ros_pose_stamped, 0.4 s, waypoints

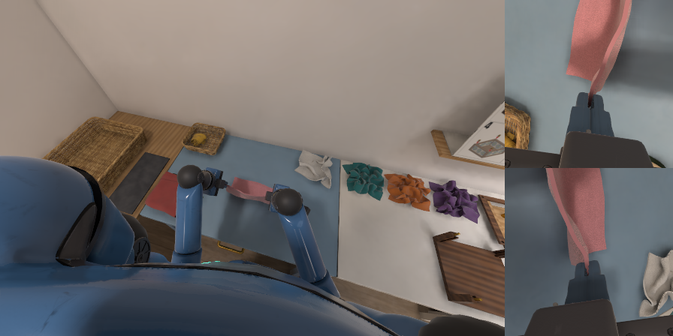R 416 16 946, 44 17 -88, 89 0 45, 3. L 417 232 946, 44 -18 -88, -90 0 -45, 4. Base. Camera 98 19 1610, 54 15 -83, 27 -96 0
right_pose: {position: {x: 0.4161, y: 0.0162, z: 0.9465}, orientation: {x: 0.672, y: 0.699, z: 0.222, w: 0.102}}
right_gripper: {position: 0.0026}
left_pose: {position: {x: 0.4167, y: 0.2317, z: 0.9461}, orientation: {x: -0.671, y: 0.700, z: -0.223, w: 0.100}}
left_gripper: {position: 0.0045}
base: {forward: 0.0000, left: 0.0000, turn_left: 0.000}

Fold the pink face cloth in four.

right_pose: {position: {x: 0.3875, y: 0.0146, z: 0.9185}, orientation: {x: 0.679, y: 0.705, z: 0.192, w: 0.070}}
right_gripper: {position: 0.0000}
left_pose: {position: {x: 0.3876, y: 0.2320, z: 0.9181}, orientation: {x: -0.680, y: 0.704, z: -0.192, w: 0.067}}
left_gripper: {position: 0.0065}
base: {forward: 0.0000, left: -0.0002, turn_left: 0.000}
